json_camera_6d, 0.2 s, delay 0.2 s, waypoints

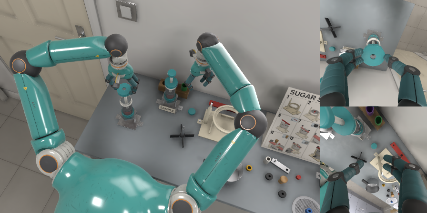R 152 -89 1100, -2 52 86, 87 -41 27, 45, tips 0 -32 146, 12 30 147, -12 30 146. L -141 -72 1051, -2 51 86, -98 -16 8, 46, tips 0 32 145, 12 -31 146, -12 -31 146. Base. Camera 1977, 1 -52 -86
{"right": {"position": [0.152, -0.089, 1.100], "rotation": [-0.487, -0.754, 0.440, 0.873, -0.407, 0.269], "gripper": 0.045, "thumb": [0.000, -0.032, 0.146], "index": [0.012, 0.030, 0.147], "middle": [-0.012, 0.030, 0.146]}, "left": {"position": [-0.141, -0.072, 1.051], "rotation": [-0.173, 0.845, -0.507, -0.985, -0.156, 0.075], "gripper": 0.046, "thumb": [0.000, 0.032, 0.145], "index": [0.012, -0.031, 0.146], "middle": [-0.012, -0.031, 0.146]}, "base": [0.000, 0.000, 0.000]}

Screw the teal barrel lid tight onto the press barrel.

{"right": {"position": [0.152, -0.090, 1.100], "rotation": [-0.491, -0.753, 0.438, 0.871, -0.413, 0.266], "gripper": 0.045, "thumb": [0.000, -0.032, 0.146], "index": [0.012, 0.030, 0.147], "middle": [-0.012, 0.030, 0.146]}, "left": {"position": [-0.141, -0.065, 1.063], "rotation": [-0.172, 0.843, -0.509, -0.985, -0.155, 0.076], "gripper": 0.031, "thumb": [0.000, 0.011, 0.139], "index": [0.012, -0.014, 0.142], "middle": [-0.012, -0.013, 0.142]}, "base": [0.000, 0.000, 0.000]}
